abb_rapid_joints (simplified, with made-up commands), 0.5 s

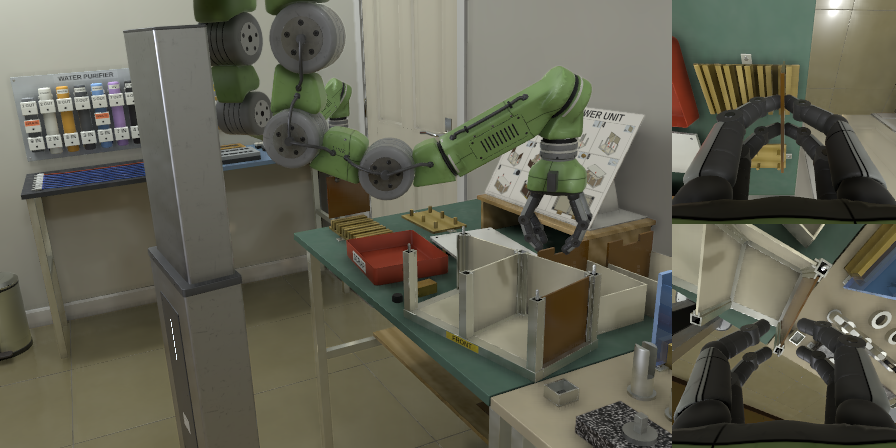R joints 38 -12 68 62 105 165 124, 406 -452 235, 0 0 -100, 54 -84 0, 29, tips 18 -23 147, 18 23 147, -18 23 147, -18 -23 146. L joints 33 9 47 51 130 135 -1, 492 467 171, 0 0 -100, 12 99 0, 0, tips 19 4 146, 18 -8 146, -18 -8 145, -18 5 145. Torso joints 835. Base. Camera -407 -1183 621, 44 84 -30, 87 -48 -6
T_ROB_R: MoveAbsJ [38.2,-11.8,68.1,62.2,105.3,164.5,124.4], v10, fine, tool0;
T_ROB_R: g_MoveTo 29.4;
T_ROB_R: Set_thumb [18.4,-22.7,146.9];
T_ROB_R: Set_index [18.4,22.7,147.2];
T_ROB_R: Set_middle [-18.4,22.7,146.7];
T_ROB_R: Set_ring [-18.4,-23.1,146.3];
T_ROB_L: MoveAbsJ [33.4,9.1,46.9,50.6,129.7,134.8,-0.5], v10, fine, tool0;
T_ROB_L: g_MoveTo 0.0;
T_ROB_L: Set_thumb [18.8,4.5,145.6];
T_ROB_L: Set_index [18.4,-8.3,145.6];
T_ROB_L: Set_middle [-18.4,-7.6,145.5];
T_ROB_L: Set_ring [-18.4,5.2,145.4];
Set_torso [835.1];
Set_base [0.0,0.0,0.0];

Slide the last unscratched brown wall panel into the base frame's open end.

T_ROB_R: MoveAbsJ [38.2,-11.7,68.1,62.2,105.3,164.5,124.4], v10, fine, tool0;
T_ROB_R: g_MoveTo 29.9;
T_ROB_R: Set_thumb [18.4,-22.5,146.9];
T_ROB_R: Set_index [18.4,22.8,147.1];
T_ROB_R: Set_middle [-18.4,22.8,146.6];
T_ROB_R: Set_ring [-18.4,-22.7,146.3];
T_ROB_L: MoveAbsJ [22.3,7.8,54.4,46.7,125.4,140.6,-16.3], v200, fine, tool0;
T_ROB_L: Set_thumb [18.7,-27.3,122.4];
T_ROB_L: Set_index [18.4,35.4,110.1];
T_ROB_L: Set_middle [-18.4,35.7,110.2];
T_ROB_L: Set_ring [-18.4,-36.9,110.4];
